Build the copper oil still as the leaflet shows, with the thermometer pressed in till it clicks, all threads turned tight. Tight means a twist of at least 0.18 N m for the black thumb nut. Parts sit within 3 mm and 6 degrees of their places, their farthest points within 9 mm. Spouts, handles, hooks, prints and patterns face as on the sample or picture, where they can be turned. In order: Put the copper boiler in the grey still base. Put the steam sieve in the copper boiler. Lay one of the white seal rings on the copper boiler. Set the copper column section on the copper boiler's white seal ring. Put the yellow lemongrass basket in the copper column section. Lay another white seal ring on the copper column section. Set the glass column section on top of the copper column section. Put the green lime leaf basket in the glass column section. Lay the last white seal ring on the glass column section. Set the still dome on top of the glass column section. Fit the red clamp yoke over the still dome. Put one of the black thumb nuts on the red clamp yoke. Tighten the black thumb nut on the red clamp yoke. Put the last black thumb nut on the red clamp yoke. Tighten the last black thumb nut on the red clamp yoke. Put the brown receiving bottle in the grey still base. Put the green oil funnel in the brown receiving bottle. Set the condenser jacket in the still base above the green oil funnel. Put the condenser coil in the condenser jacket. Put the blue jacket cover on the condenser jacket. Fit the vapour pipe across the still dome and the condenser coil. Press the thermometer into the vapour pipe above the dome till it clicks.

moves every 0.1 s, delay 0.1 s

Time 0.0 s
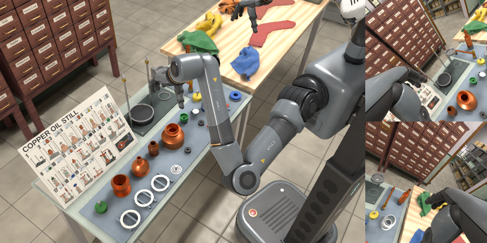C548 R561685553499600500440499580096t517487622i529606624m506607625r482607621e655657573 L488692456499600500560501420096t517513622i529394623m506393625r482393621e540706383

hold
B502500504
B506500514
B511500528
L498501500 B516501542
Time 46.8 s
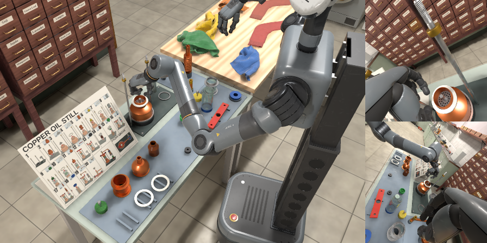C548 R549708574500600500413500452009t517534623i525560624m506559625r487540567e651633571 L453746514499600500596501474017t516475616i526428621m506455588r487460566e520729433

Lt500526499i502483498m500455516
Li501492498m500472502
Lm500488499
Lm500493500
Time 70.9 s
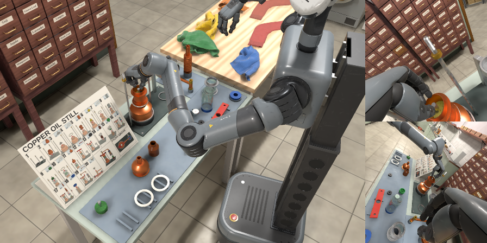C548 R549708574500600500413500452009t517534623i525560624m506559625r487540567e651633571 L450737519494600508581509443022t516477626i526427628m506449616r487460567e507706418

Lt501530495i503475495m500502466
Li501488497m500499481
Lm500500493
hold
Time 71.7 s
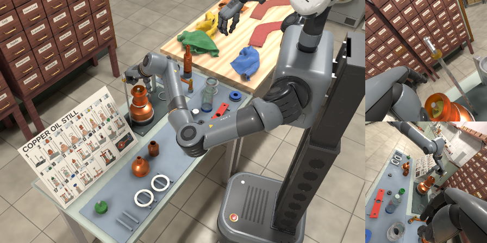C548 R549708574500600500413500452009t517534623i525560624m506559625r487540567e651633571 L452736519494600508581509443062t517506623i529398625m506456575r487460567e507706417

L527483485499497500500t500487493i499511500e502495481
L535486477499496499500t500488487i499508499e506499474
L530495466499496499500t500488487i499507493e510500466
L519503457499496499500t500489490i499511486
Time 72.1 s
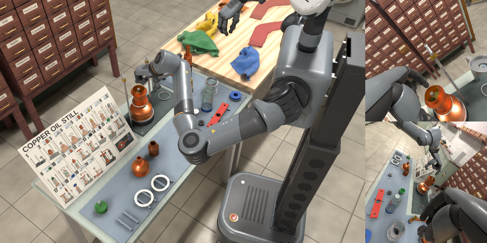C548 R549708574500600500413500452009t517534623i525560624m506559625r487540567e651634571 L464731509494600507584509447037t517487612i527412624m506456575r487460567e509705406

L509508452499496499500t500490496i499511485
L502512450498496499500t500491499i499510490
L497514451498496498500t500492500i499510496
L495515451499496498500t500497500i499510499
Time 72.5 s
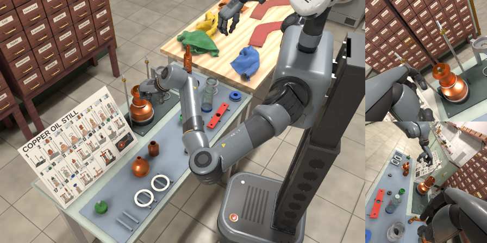C548 R549708574500600500413500452009t517534623i525560624m506559625r487540567e651634571 L467735490494600505587507451020t517477608i527424610m506456575r487460567e516704392

L493515452499496499500i499506499
L492516452499496499500t500502500i499505500e524482469
L491516453499496499500t500501500i500504500e523478472
L491517453499496499500t500498499
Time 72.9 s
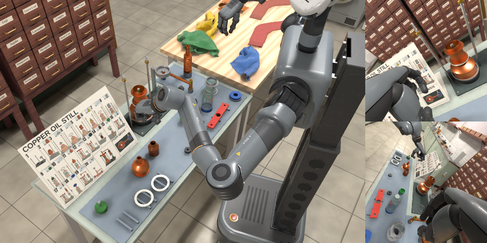C548 R549708574500600500413500452009t517534623i525560624m506559625r487540567e651634571 L463742466496600504590505457014t517476608i526434609m506456575r487460567e530696373

L491518454499496499500t500496500
L490519455499496500500t500499499i500502499
L490521455499496500500t501497499i500504498m500500498r500500498
L491522455499496499500t500499500i500501500m500499500r500500501
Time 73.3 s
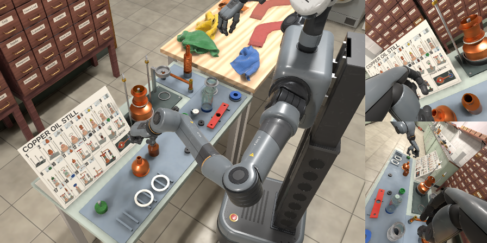C548 R549708574500600500413500452009t517534623i525560624m506559625r487540567e651634571 L459751446497600502593504463010t517473607i525437608m506456575r487460566e539688365

L491524457499496499500t500499500i500501500m500500499r500500499
L490527459499496499500i500498501m500500501r500500501
L490531462499496499500t500499500
L491534464499495499500
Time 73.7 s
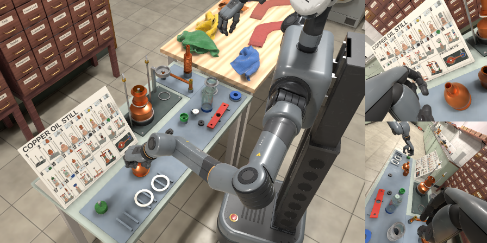C548 R549708574500600500413500452009t517534623i525560624m506559625r487540567e651634571 L455763427498600501595502468009t517472607i525437609m506456575r487460566e544686363

L492537468499496500500
L493537473499497500500
L496532484
L499525494
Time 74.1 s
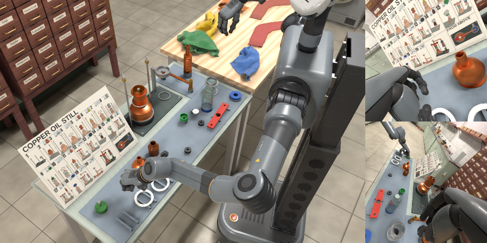C548 R549708574500600500413500452009t517534623i525560624m506559625r487540567e651634571 L452779416499600500596501473009t518471607i525436609m506456575r487460567e545695363

L499514499
L500506501
hold
L500500500500499500500
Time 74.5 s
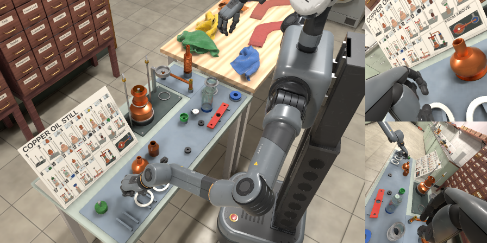C548 R549708574500600500413500452009t517534623i525560624m506559625r487540567e651634571 L452783416499600500596501473008t518471607i525436609m506456575r487460567e545698364

hold
hold
L501504500
L501508500
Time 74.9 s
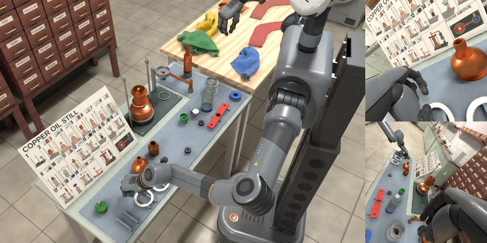C548 R549708574500600500413500452009t517534623i525560624m506559625r487540567e651634571 L452783416499600500596501473008t518471607i525436609m506456575r487460567e545699364

L501510500
L500509499
L500509500e498503502
L500509500e498503502
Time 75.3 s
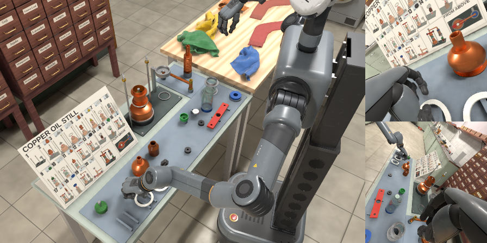C548 R549708574500600500413500452009t517534623i525560624m506559625r487540567e651634571 L452787415499600500596501473008t518471607i525436609m506456575r487460567e545701365

Le500503501
hold
L500500500
hold
Lt500498500i500502500
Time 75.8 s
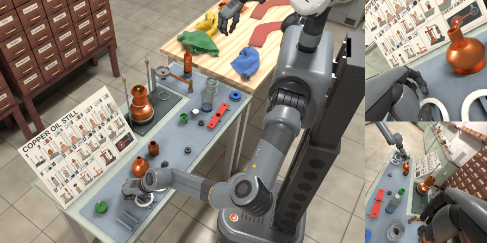C548 R549708574500600500413500452009t517534623i525560624m506559625r487540567e651634571 L452789415499600500596501473008t518471607i525436609m506456575r487460567e545703366

Lt500495500i500505500
hold
Li500505500
Li500505500
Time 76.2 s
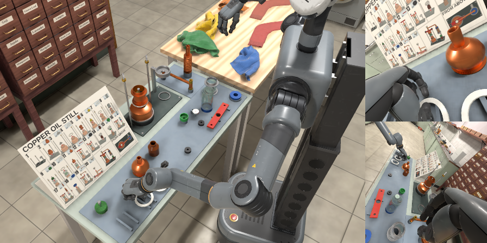C548 R549708574500600500413500452009t517534623i525560624m506559625r487540567e651634571 L452789415499600500596501473002t518467607i525441609m506456575r487460567e545703366

Lt500498500i500505500
Lt500498500i500505500
Lt500497500i500505500
Lt500496500i500505500
Lt500498500i500506499
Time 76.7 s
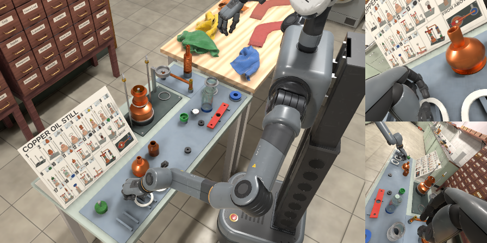C548 R549708574500600500413500452009t517534623i525560624m506559625r487540567e651634571 L452789415499600500596501473000t517466608i525446610m506456575r487460567e545703366

Lt501497498i500504497
Lt501494497i500506496m500500497r500500497
Lt501493497
Lm500500497r500500497
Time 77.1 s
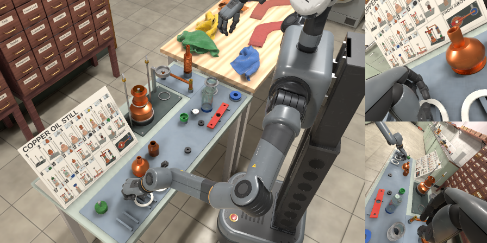C548 R549708574500600500413500452009t517534623i525560624m506559625r487540567e651634571 L452789415499600500596501473000t517466608i524447609m506456573r487460565e545703366

Lm500500497r500500497
Lm500500497r500500497
Lm500500497r500500497
L500499500m500500497r500500497
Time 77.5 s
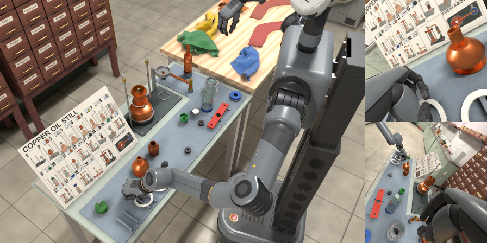C548 R549708574500600500413500452009t517534623i525560624m506559625r487540567e651634571 L452789415499600500596501473000t516466608i524447609m506456570r487460561e545703366

L500496500m500500497r500499498
L500492500m500500497r500499498
L500486500r500499499
L500481500r500499499
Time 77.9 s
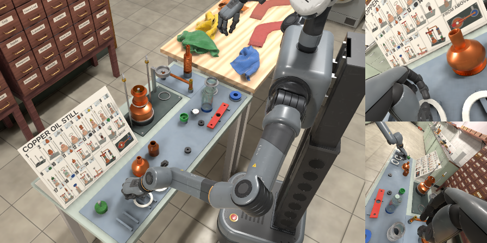C548 R549708574500600500413500452009t517534623i525560624m506559625r487540567e651634571 L452786415499600500596501473000t516466608i524447609m506456566r487459559e545700365

L500476500
L500472500
L500474500
L500479500
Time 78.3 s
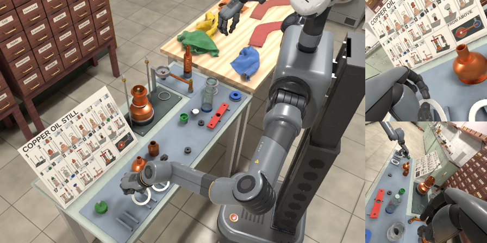C548 R549708574500600500413500452009t517534623i525560624m506559625r487540567e651634571 L452775415499600500596501473000t516466609i524447609m506456565r487458558e545691363

L499488500
L499495500
hold
hold
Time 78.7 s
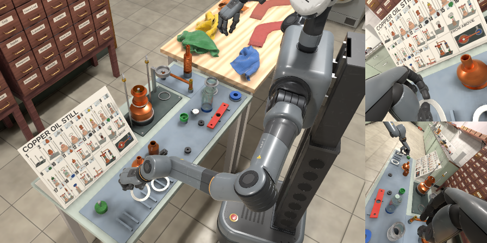C548 R549708574500600500413500452009t517534623i525560624m506559625r487540567e651634571 L452771415499600500596501473000t516466609i524447609m506456565r487458558e545688362

hold
hold
L503489505500501500500
L506477512
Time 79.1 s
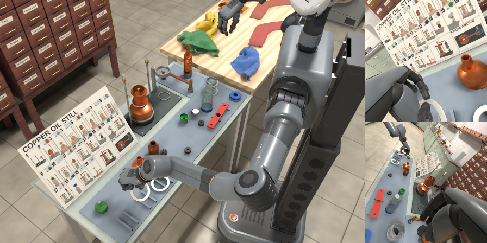C548 R549708574500600500413500452009t517534623i525560624m506559625r487540567e651634571 L452770416499600500596501473000t516466609i524447609m506456565r487458558e545686362

L511470521500502500500
L514467529500504500500
L513470536500505500500
L510475541500505499500
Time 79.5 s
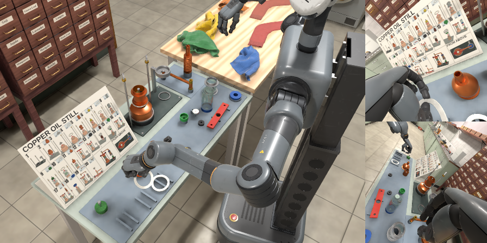C548 R549708574500600500413500452009t517534623i525560624m506559625r487540567e651634571 L457757426498600500595501469000t516466609i524447609m506456565r487458558e545679362

L508478544500505499500
L507480545500505500500
L507482546500505500500
L506483547500505500500e477522517
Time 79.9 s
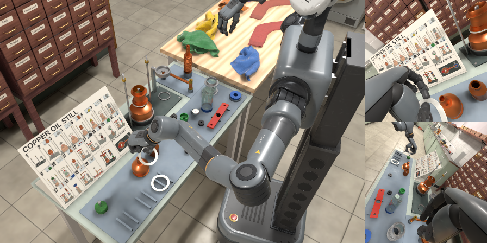C548 R549708574500600500413500452009t517534623i525560624m506559625r487540567e651634571 L460749443499600500593501463000t516466609i524447609m506456565r487458558e540685365

L505484547500505500500e475520520
L505484548501505500500
L505485548501505500500
L505485547500505500500
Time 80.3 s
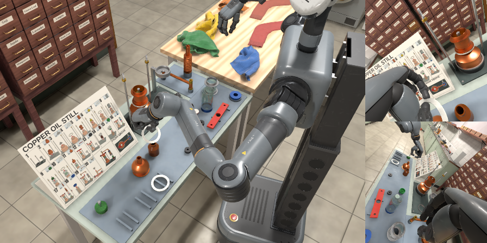C548 R549708574500600500413500452009t517534623i525560624m506559625r487540567e651634571 L463741467499600500589501455000t516466609i524447609m506456565r487458558e526697376

L504486547500505500500
L502486548500505500500
L501486548500505500500
L499487548500505500500
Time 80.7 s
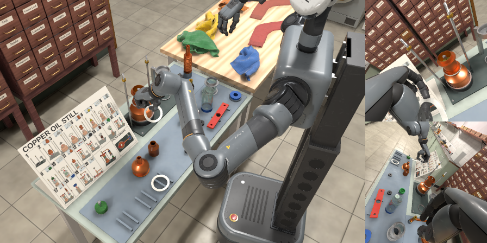C548 R549708574500600500413500452009t517534623i525560624m506559625r487540567e651633571 L464734488499600500586501448000t516466609i524447609m506456565r487458558e515702393

L496488548501505500500
L493489547501505500500e482497542
L485492545e484493543
L477497541
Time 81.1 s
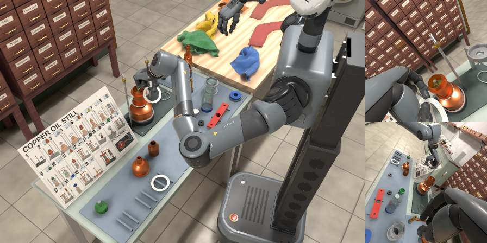C548 R549708574500600500413500452009t517534623i525560624m506559625r487540567e651633571 L462730507500600500582500443000t516466609i524448609m506456565r487458558e508702407

L470503535
L467508528
L476513517
L488515507
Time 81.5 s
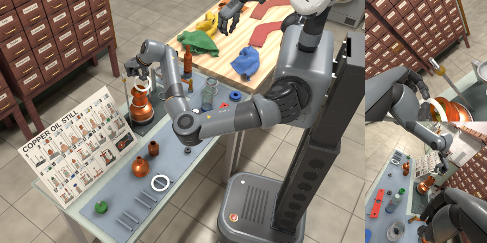C548 R549708574500600500413500452009t517534623i525560624m506559625r487540567e651633571 L448731524500600500582500442000t516466609i524448609m506456565r487458558e503700428

L495511501
L498505499
hold
hold
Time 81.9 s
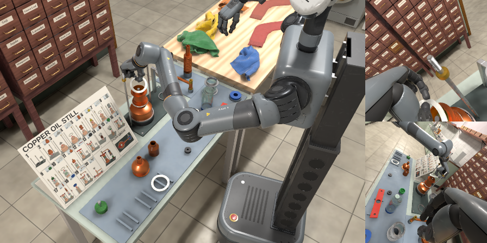C548 R549708574500600500413500452009t517534623i525560624m506559625r487540567e651633571 L446735525500600500582500442000t516466609i524448609m506456565r487458558e504701428

hold
hold
hold
hold
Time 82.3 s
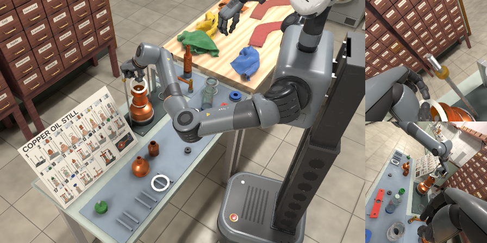C548 R549708574500600500413500452009t517534623i525560624m506559625r487540567e651633571 L446735525499600500582501442000t516466609i524448609m506456565r487458558e504701428

L500505499
L500510499499501501500
L500512500
L499511501500500500500
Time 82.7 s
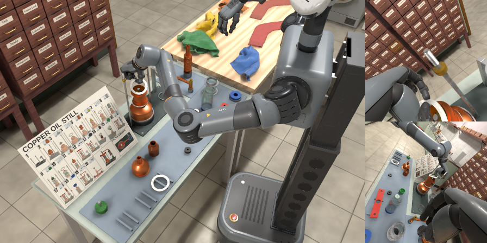C548 R549708574500600500413500452009t517534623i525560624m506559625r487540567e651633571 L446738524499600500581501442000t516466609i524448609m506456565r487458558e504702428

L499511502
L499511504
L498510505
L497508505
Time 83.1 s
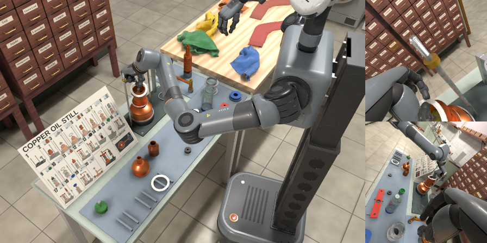C548 R549708574500600500413500452009t517534623i525560624m506559625r487540567e651633571 L446742525499600500581500442000t516466609i524448609m506456565r487458558e505704430

L498504504
hold
hold
L500500499
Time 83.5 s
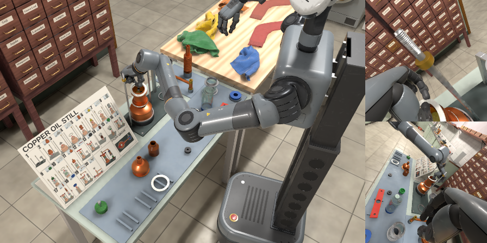C548 R549708574500600500413500452009t517534623i525560624m506559625r487540567e651633571 L445745527499600500581501442000t516466608i524447609m506456565r487458558e505704432

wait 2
Lt502495498i500504498
Lt501497498i500499498m500500504r500501504
Lt501501499i500494499m500501507r500501505
Lt501502499i501493499m500501508r500501505
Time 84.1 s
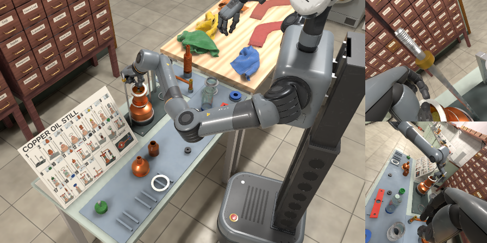C548 R549708574500600500413500452009t517534623i525560624m506559625r487540567e651633571 L445745527499600500581501442000t516466608i525446609m506456567r487459560e505704431

Li501494500m500500506r500501505
Lr500501504
Li500499500
hold
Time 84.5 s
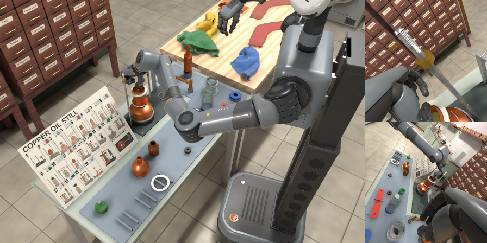C548 R549708574500600500413500452009t517534623i525560624m506559625r487540567e651633571 L445745527499600500581501442003t517467607i525439609m506457575r487460566e505704431

L500495500i500501500
L500487500
L500479500
L500474500e496488499
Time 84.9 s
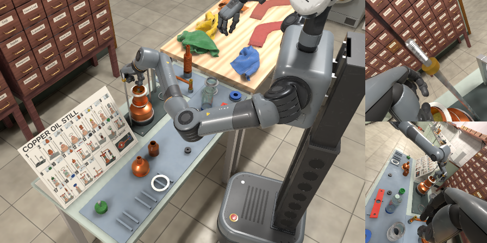C548 R549708574500600500413500452009t517534623i525560624m506559625r487540567e651633571 L445741527499600500582501442003t517468607i525440609m506456575r487460566e505704431

L500475500e495486499
L500480500
L500487500
L500494500
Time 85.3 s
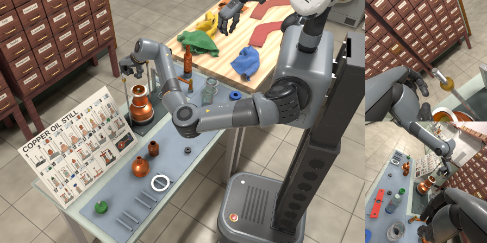C548 R549708574500600500413500452009t517534623i525560624m506559625r487540567e651634571 L445731527499600500581501442003t517468607i525440609m506456575r487460566e503698431

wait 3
Lt500501502i500498503m500500501
Lt499508509i501489511m500499512
Lt500520515i502472516m500485534
Lt500536514i503461512m500462546
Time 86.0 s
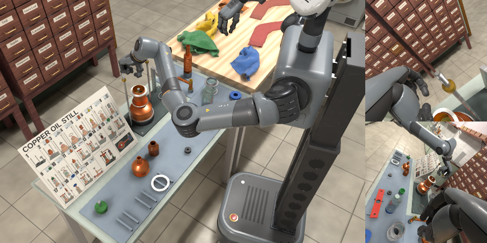C548 R549708574500600500413500452009t517534623i525560624m506559625r487540567e651634571 L445730527499600500581501442006t517470610i525437613m506457578r487460566e503698431

Lt501535507i503467504m500442537
Lt501525500i502483499m500455517
Lt500512497i501493498m500472502
Lm500487499
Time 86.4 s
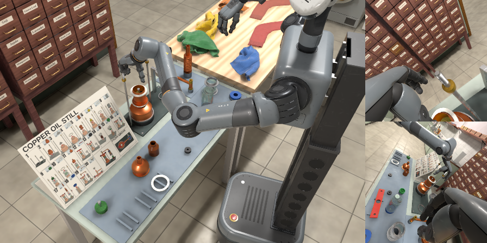C548 R549708574500600500413500452009t517534623i525560624m506559625r487540567e651634571 L445730527499600500581501442090t517508624i529397624m506405626r487460566e503698431

hold
hold
L512501493t500498501i500503501m500502500
L524502485m500503500
